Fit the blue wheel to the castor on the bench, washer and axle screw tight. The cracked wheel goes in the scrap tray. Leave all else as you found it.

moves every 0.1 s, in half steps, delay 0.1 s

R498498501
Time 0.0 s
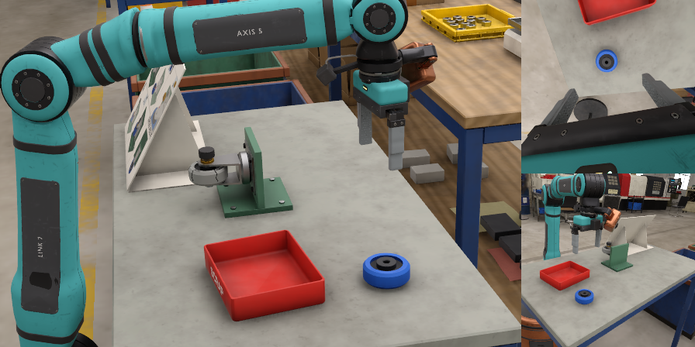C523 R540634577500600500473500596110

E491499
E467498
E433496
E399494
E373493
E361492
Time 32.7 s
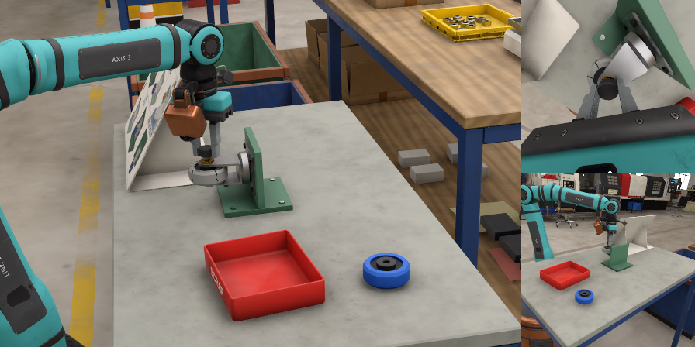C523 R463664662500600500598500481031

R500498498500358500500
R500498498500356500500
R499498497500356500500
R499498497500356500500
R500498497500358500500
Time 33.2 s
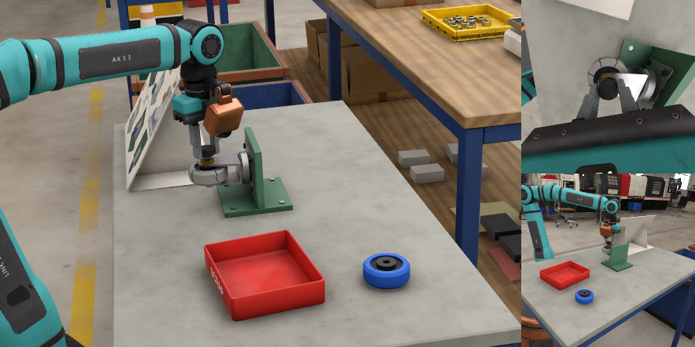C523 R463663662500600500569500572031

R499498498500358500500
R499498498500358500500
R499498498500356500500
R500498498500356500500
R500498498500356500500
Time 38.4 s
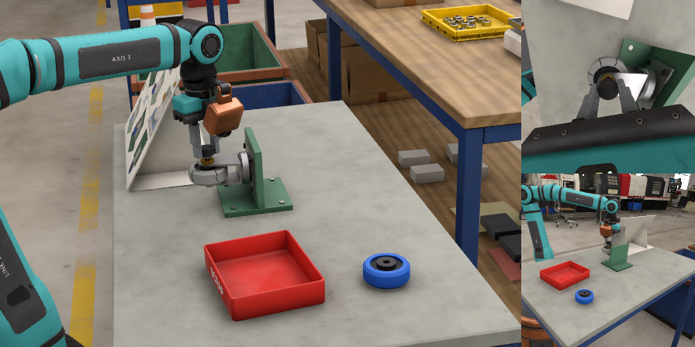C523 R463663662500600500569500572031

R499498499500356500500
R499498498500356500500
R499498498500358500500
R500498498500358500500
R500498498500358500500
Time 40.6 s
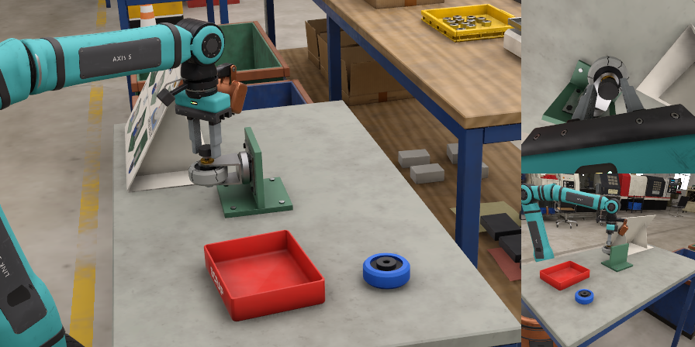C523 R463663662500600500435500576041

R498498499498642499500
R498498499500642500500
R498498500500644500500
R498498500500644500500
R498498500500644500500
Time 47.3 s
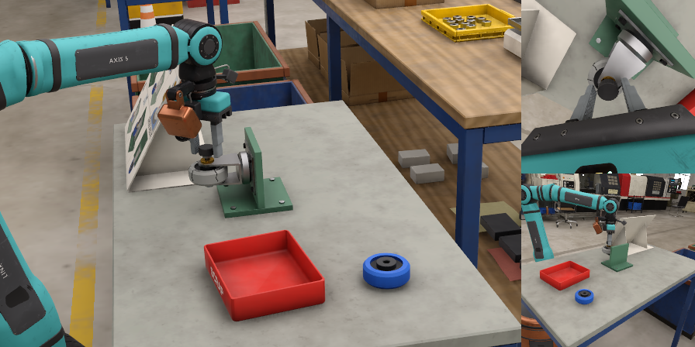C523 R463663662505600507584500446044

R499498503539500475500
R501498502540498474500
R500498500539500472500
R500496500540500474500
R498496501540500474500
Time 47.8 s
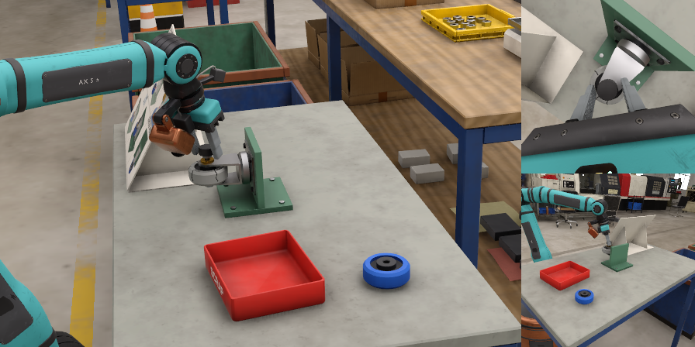C523 R464663663522592534584500445044

R499496503540498474500
R499498503539498472500
R499496503536500474500
R500498500526500481500
hold
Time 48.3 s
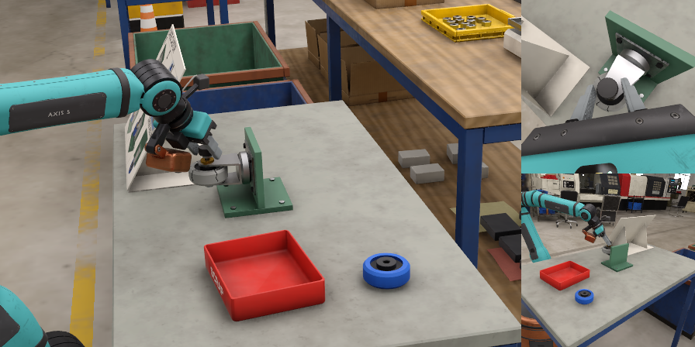C523 R464663663536574556584500446044

hold
R501498502502500499460
R500498500500500500460
R500498500500500500464
hold
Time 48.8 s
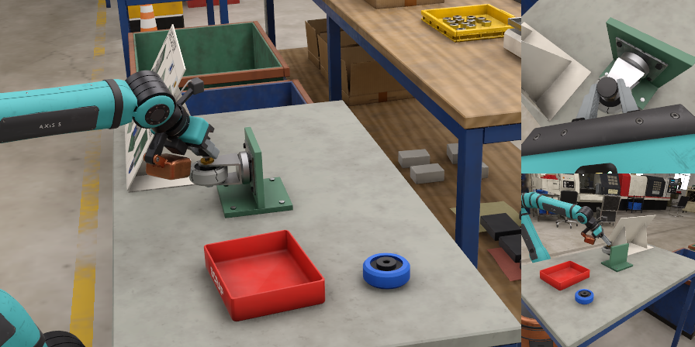C523 R464663663538571559584500446031

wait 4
R500488500
R500478500
R500462500
R500454500
R500444500
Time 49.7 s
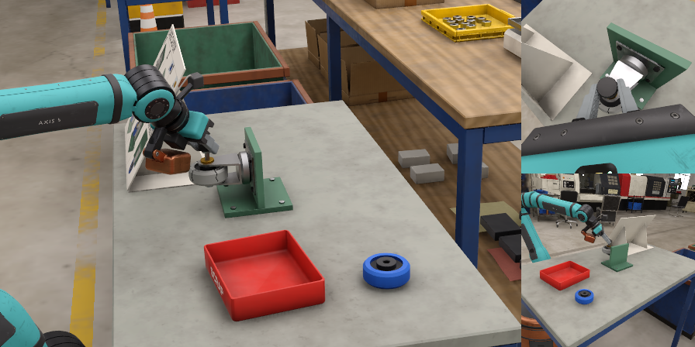C523 R464658663538571559584500446031

R498438501
R498440501
R498448501
R500466500
R500480500
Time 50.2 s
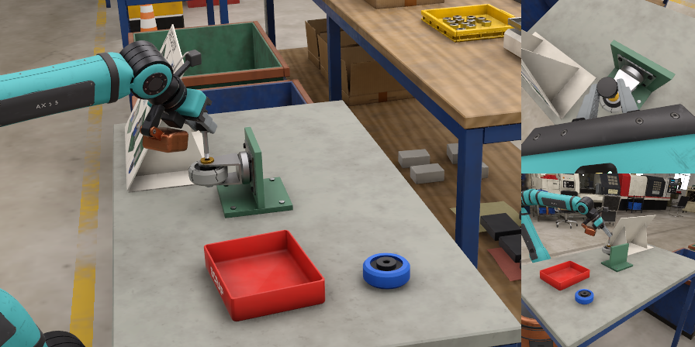C523 R464647663538571559584500446031

hold
hold
hold
R478496495489482483500
R459494488476462466500
R446500474459438445500
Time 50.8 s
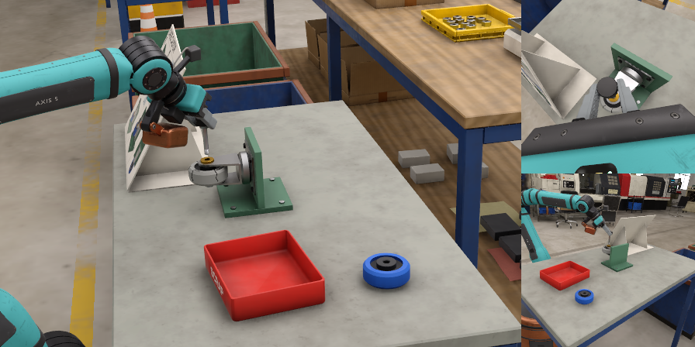C523 R463647663538571559586495449031

R448510462446426434500
R454520454438420426500
R457526452434420423500
R461532451433418425500
R461538453431416427500
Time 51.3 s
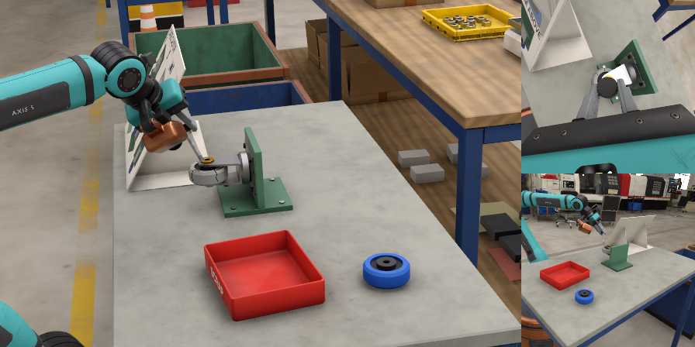C523 R453650655544573552583444508031

R460548455428412432500
R460558458427410437500
R458568460423408445500
R460576460421408450500
R459584464418408454500
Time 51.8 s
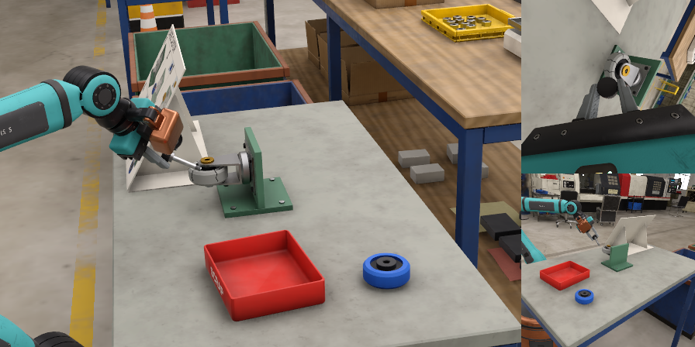C523 R444661646549576543525441577031

R461590464417410457500
R465588467422418463500
R471586471433430468500
R480578481454450478500
R487570489474472489500
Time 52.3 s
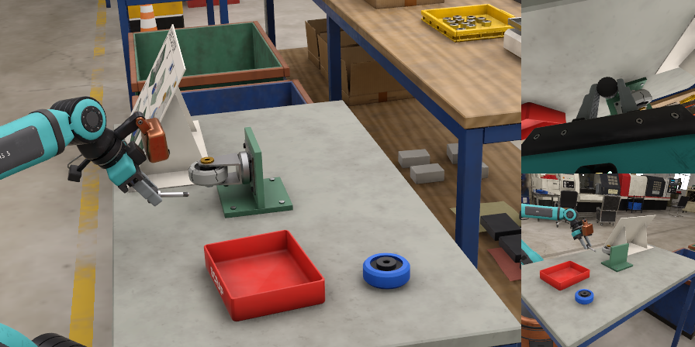C523 R437679639550582528463491592031

R495556498489488495500
R497540501
R499524502
hold
hold
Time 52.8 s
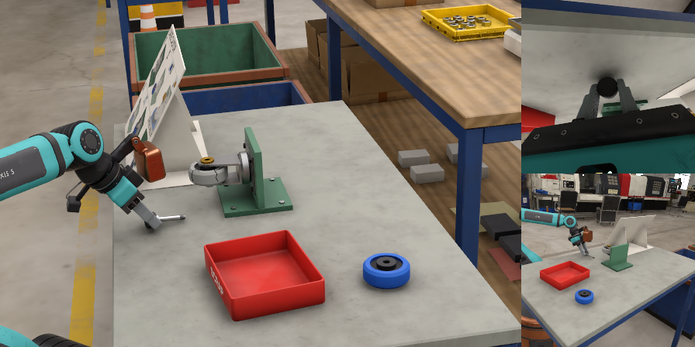C523 R436688638551582526455500589031

hold
hold
hold
R501500503500500500521
hold
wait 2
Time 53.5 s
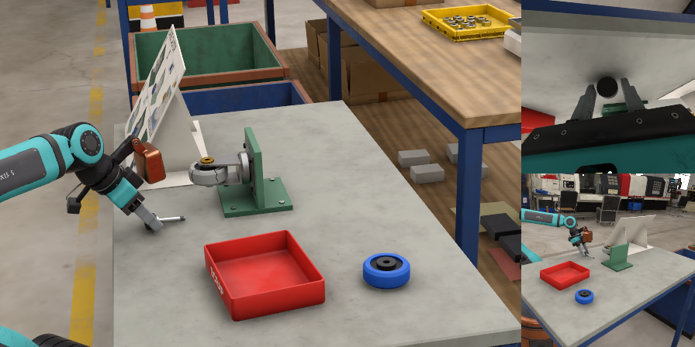C523 R436689638551582526455500589052

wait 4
R500500504
hold
hold
hold
R501500503
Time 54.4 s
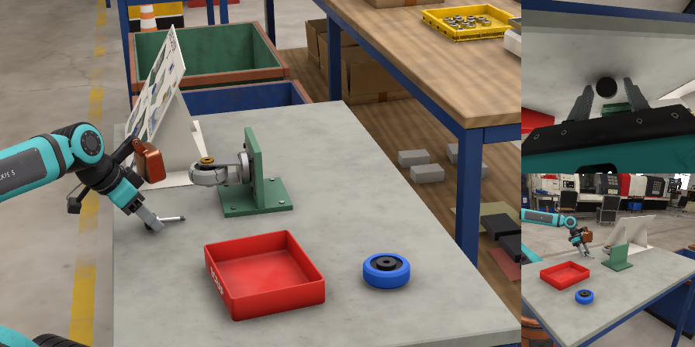C523 R436689638551582526455500589052

hold
hold
R497480501
R496458503498500499540
R502436514498504499540
R514430530499512497540
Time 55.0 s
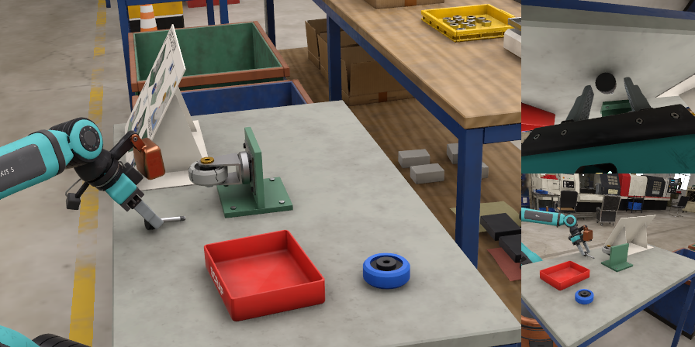C523 R436684638551582526455500589075

R535438556503522495525
R552450576503532493500
R564462592504536491500
R566470595502538490500
R557476582501532490500
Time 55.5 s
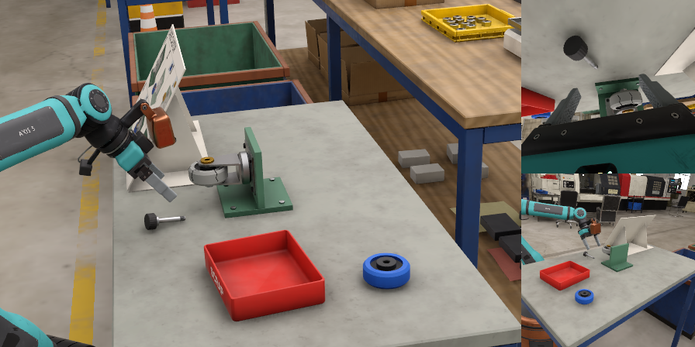C523 R446673652559579516474500596100

R543482563502524492500
R524488538501514494500
R511494518
hold
hold
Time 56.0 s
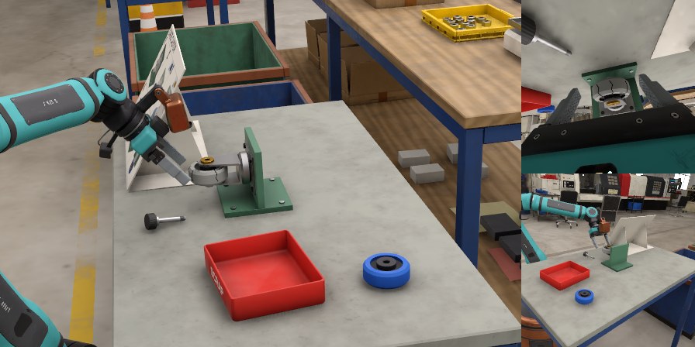C523 R452671661564577510485500599100

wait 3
R498498500
hold
hold
R518506503
R538514504
R554520506
R557518509
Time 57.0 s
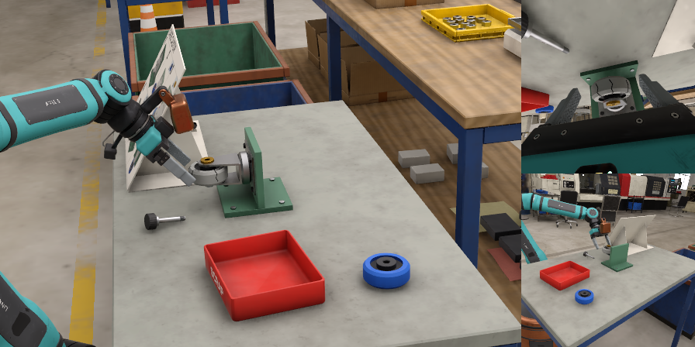C523 R456673661563577510484500599100

R551512508
R543508507
R530504505
hold
hold
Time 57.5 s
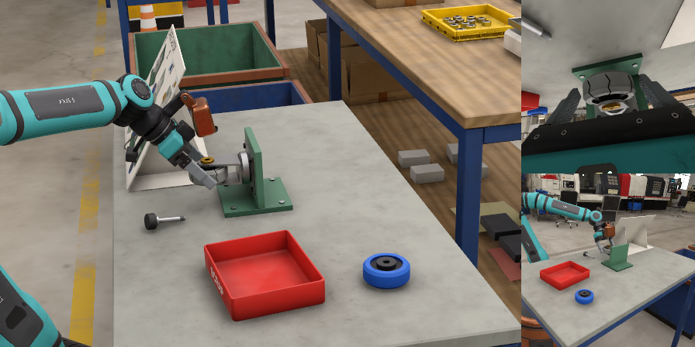C523 R465675662563577510484500599100

R498498500500502500460
R498498500500502500460
R498498500500500500460
R498500500500500500460
R498500500500500500490
R498500500500500500490
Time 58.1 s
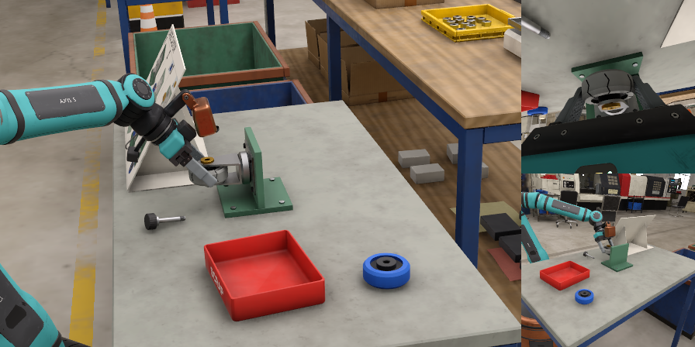C523 R465675662563577510485500599078

R500500500500500500490
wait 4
R490498498
R478498497
R460498494
R447498492
R435496490
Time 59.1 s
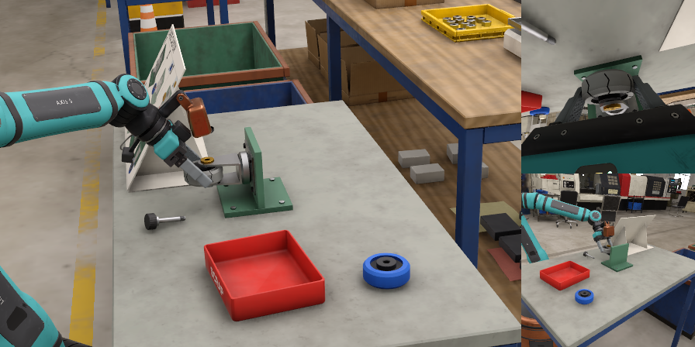C523 R460675661564577510485500599078

R427496485
R430496465
R443496439500502500500
R473496409500504500500
R500496391500506500500
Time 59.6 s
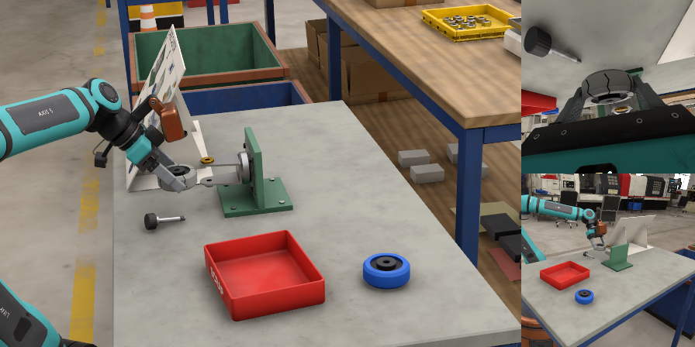C523 R448674653564576509486500599078

R522496390500508500500
R530494401
R535494414500506500500
R536492420498506500500
R536492428
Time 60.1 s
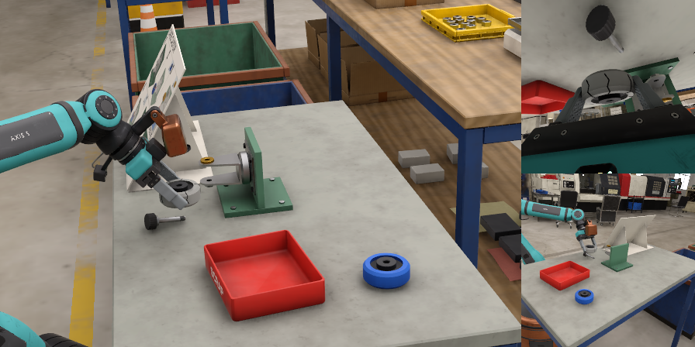C523 R453674633563577507490499599078

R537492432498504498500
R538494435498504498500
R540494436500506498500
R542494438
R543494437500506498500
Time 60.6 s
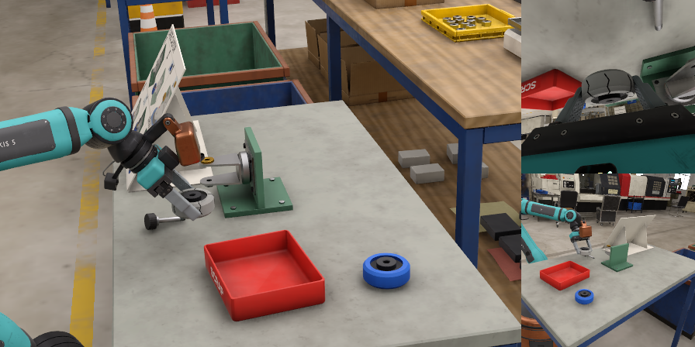C523 R461673619564577505492499600078

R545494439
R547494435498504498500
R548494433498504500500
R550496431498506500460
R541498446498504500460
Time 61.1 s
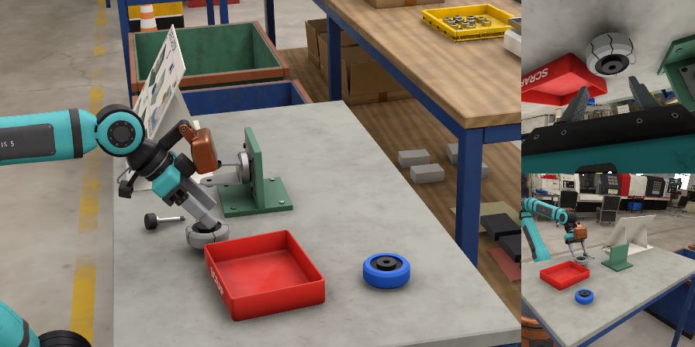C523 R470672606564577504495499600055

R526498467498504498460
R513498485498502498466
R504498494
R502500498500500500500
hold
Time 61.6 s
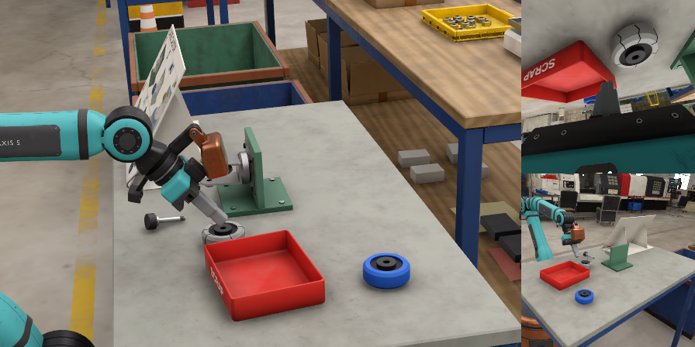C523 R473672602564576502496500600000

hold
hold
R501504516500506500540
R501510534500510500540
R500514550500516500540
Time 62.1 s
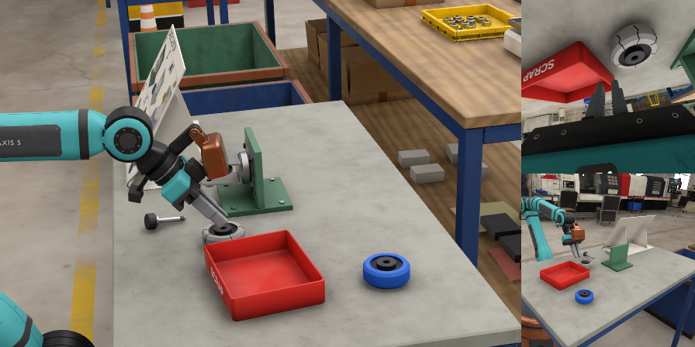C523 R473673605564577500500500600045

R501516556500518500540
R500514558500518500540
R502514554500516500523
R500510538
hold
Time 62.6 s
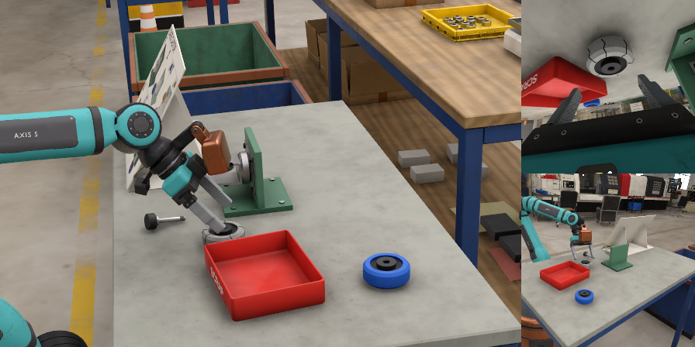C523 R473676615564576493510501599096

hold
hold
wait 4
R502500500
hold
hold
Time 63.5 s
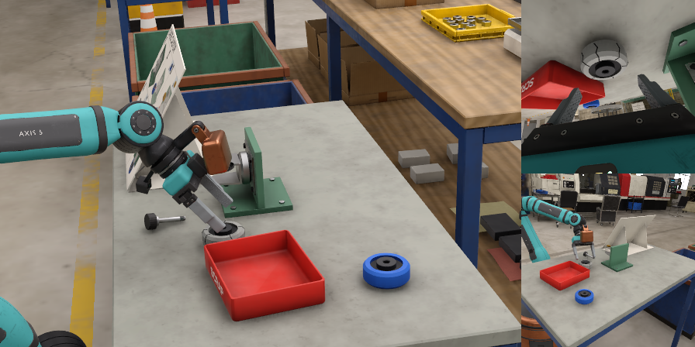C523 R473676616564577493511500599096

hold
hold
R498518502
R498538502
R498556502
R500558500
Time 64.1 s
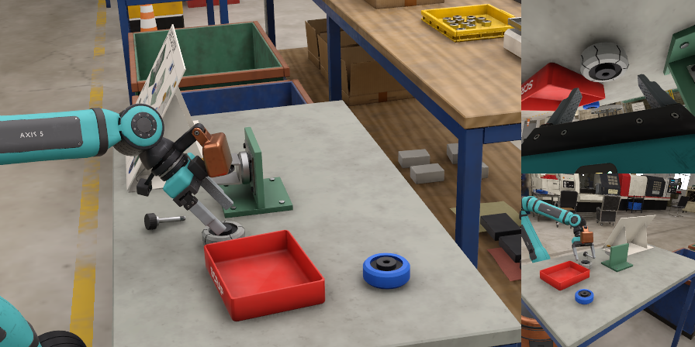C523 R473680616564577493511500599096

R500550502
R500538500
R498524500
hold
hold
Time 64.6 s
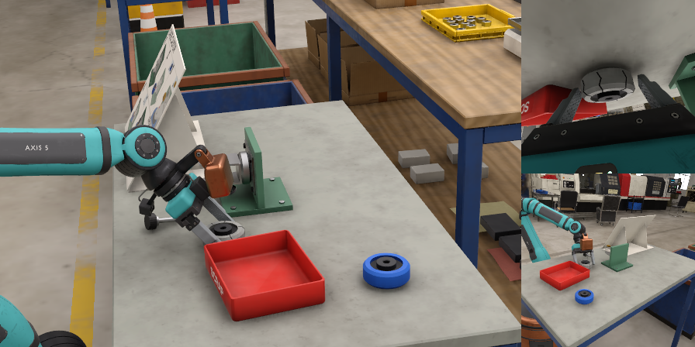C523 R473689616564577493511500599096

R500500502500500500460
R500498502500500500460
R500498502500500500460
R500498500502500500490
R500498500502500500490
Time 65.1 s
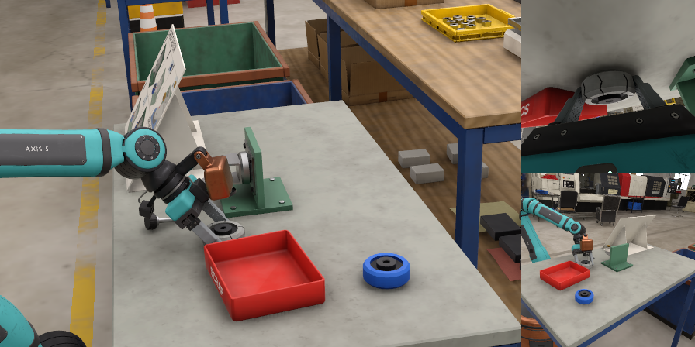C523 R473689616564577493511500599079

R500498500500500500490
hold
hold
hold
hold
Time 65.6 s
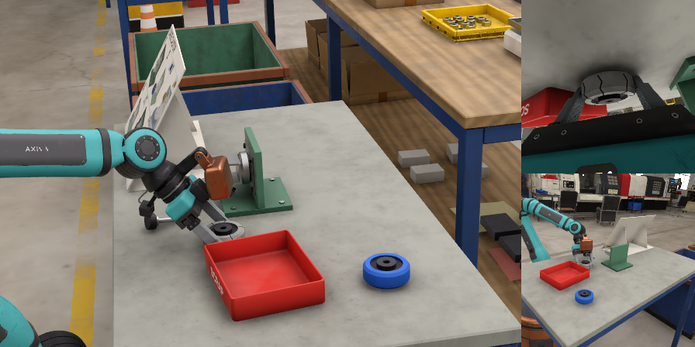C523 R473689616564577493511500599079

hold
R500478500
R500458500
R500434500
R503424494
R513424474500498500500
R525432451
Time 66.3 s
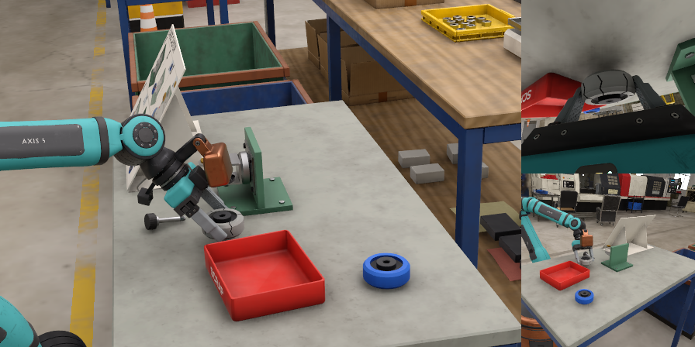C523 R473679615564577493510500599079

R533452432500496500500
R537470424500496498500
R537486420500494498500
R537494419
R540500415498496498500
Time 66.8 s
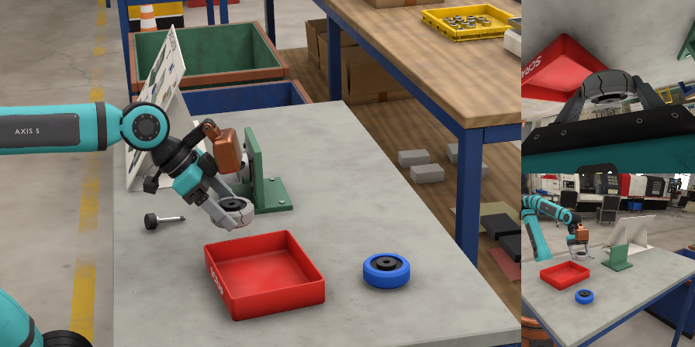C523 R480671602564577496507499600079

R540504411498496500500
R543504405498494500500
R543504404498494500500
R539500414
R530498431500496500500
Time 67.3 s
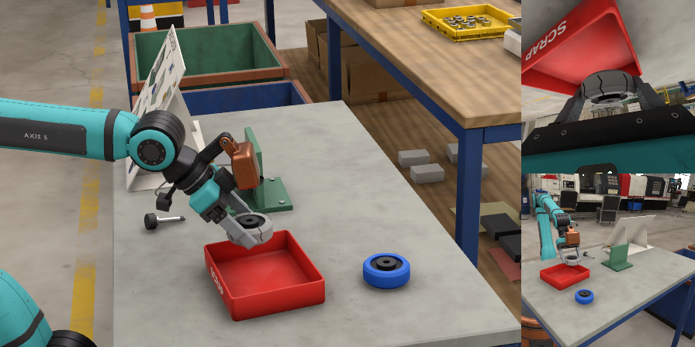C523 R488672584564577499502500600079

R517496458
R508498478
hold
hold
hold
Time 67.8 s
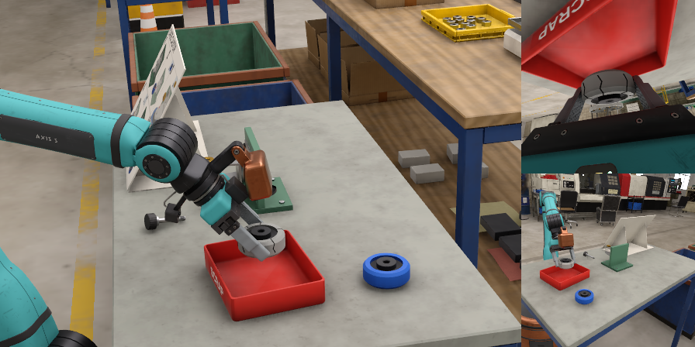C523 R492672577564577500501500600079

R498514500
R496532500
R496552498
R496560498
R496560498
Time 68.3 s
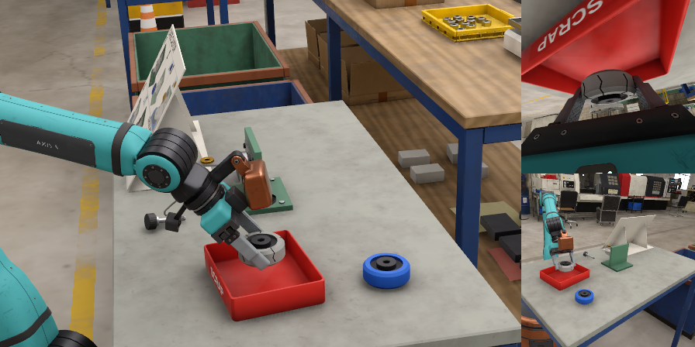C523 R491679577564577500501500600079

R496552500
R498542500
R498530500
R498518498
hold
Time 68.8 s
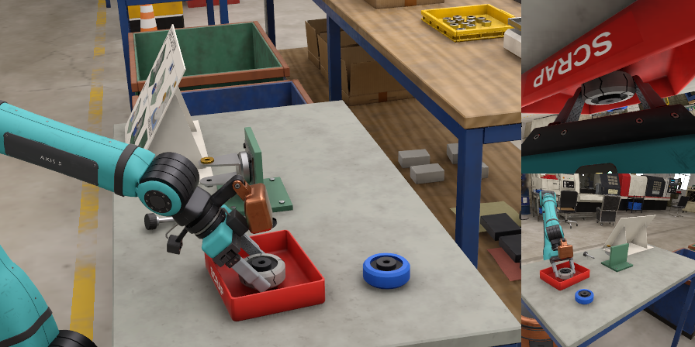C523 R491688577564577500501500600079

hold
hold
hold
R500500500500500500519
hold
hold
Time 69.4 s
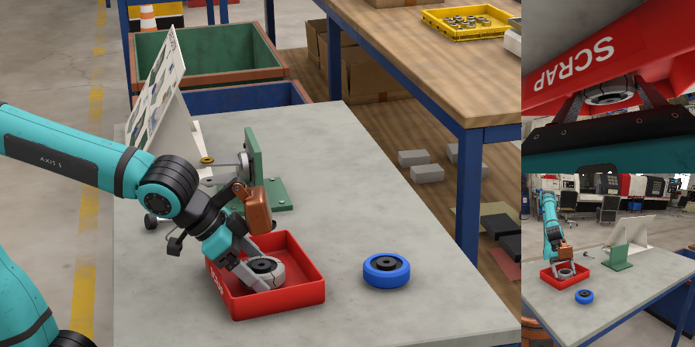C523 R491688577564577500501500600098

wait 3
R500476500
R500452500
R506424498500504500500
R516410498500508500500
R546422495500518500500
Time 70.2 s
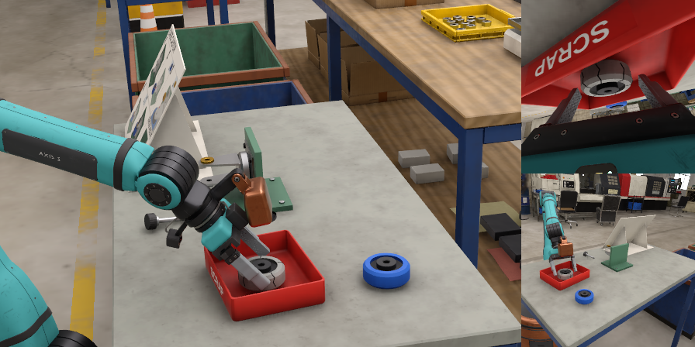C523 R491681577564577499502500600098

R576444496500530500500
R602468495500538500500
R612482495500544498500
R615488496500544498500
R614494496500546498500
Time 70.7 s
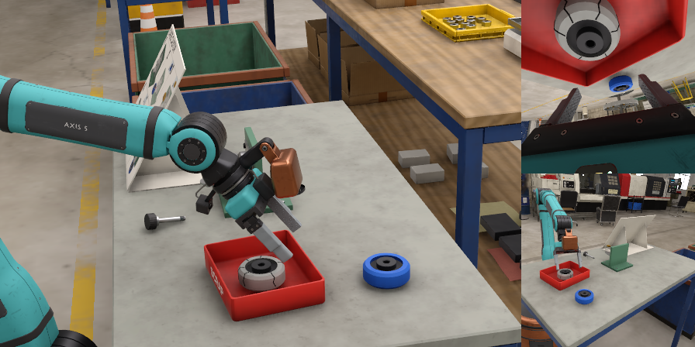C523 R508671576562577485524500597098

R612500497499546498500
R609506497499546498500
R607514500499546498500
R602518502499544498500
R588520503499538498500
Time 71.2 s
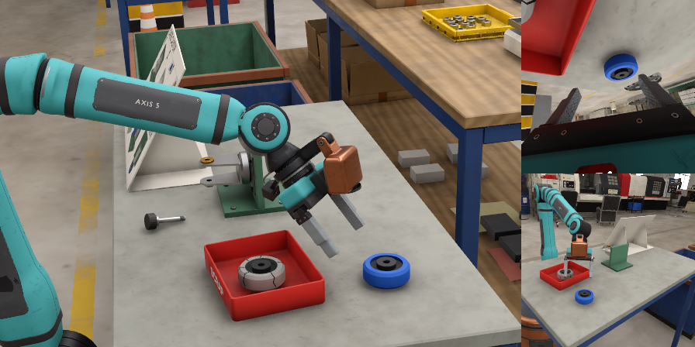C523 R531672575554577466554500584098

R567518503499530498500
R540512502500520500500
R518504500500510500500
hold
hold
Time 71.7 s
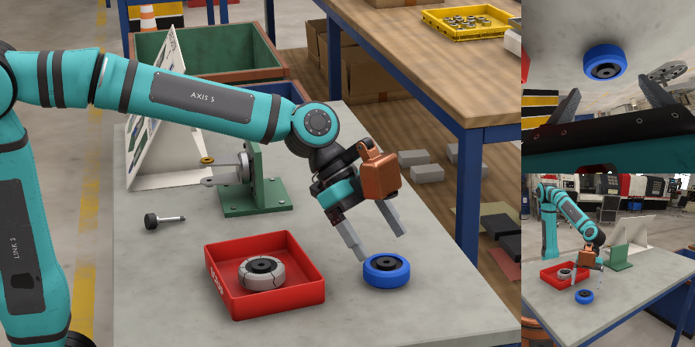C523 R542675576547577457568500574098

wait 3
R496498501
R496496501
hold
R497496500
hold
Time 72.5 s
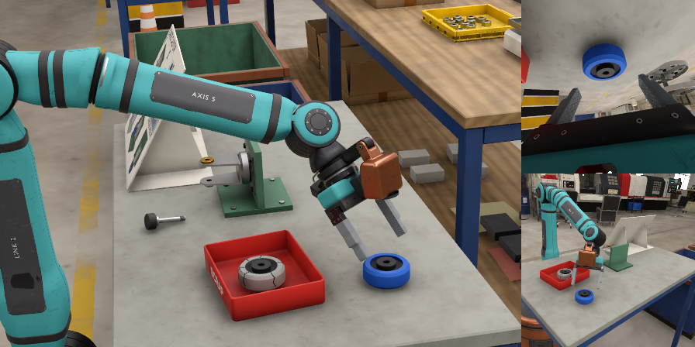C523 R542675576547577457568500574098

hold
R503518494
R507538490
R510560488
R508564490
R502556493
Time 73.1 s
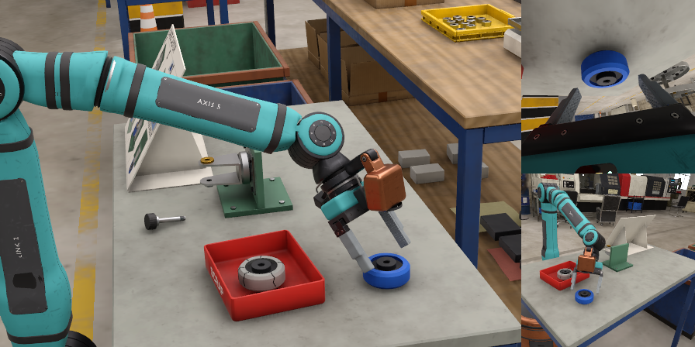C523 R543683574547577457568500574098

R500542497
R499524499
hold
hold
R497498500500500500460
